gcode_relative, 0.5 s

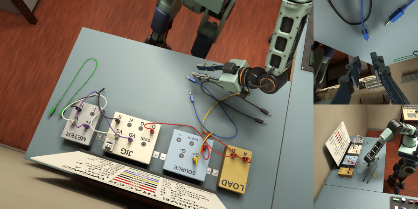R 309 229 881, 6 -77 -64, 100 8 0, 26. Base. Camera 729 342 1772, -23 -18 -95, -58 81 -1

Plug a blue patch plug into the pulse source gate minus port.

G91 G1 X12.6 Y7.3 Z-0.6 A0.0 B0.0 C-5.8 S25.9
